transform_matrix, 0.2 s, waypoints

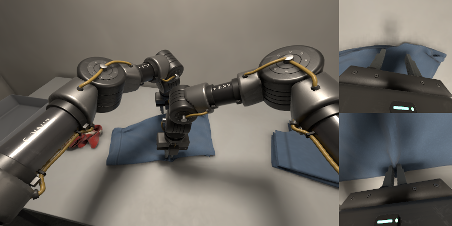R 504 42 22, 9 14 -99, 19 -97 -12, 9. L 720 59 63, 29 -1 -96, 12 -99 5, 54. Base. Head 5 42. Camera 134 7 577, 74 6 -67, 9 -100 0
right matrix: 0.978 0.191 0.086 0.504 0.177 -0.974 0.142 0.042 0.110 -0.123 -0.986 0.022; gripper: 0.009
left matrix: 0.949 0.122 0.292 0.720 0.130 -0.991 -0.008 0.059 0.289 0.045 -0.956 0.063; gripper: 0.054
base: 0.000 0.000 0.000
head: 0.087 0.732

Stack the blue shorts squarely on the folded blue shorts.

right matrix: 0.978 0.190 0.086 0.504 0.177 -0.974 0.142 0.042 0.110 -0.124 -0.986 0.021; gripper: 0.006
left matrix: 0.948 0.119 0.294 0.715 0.119 -0.993 0.016 0.052 0.294 0.020 -0.956 0.037
head: 0.085 0.734
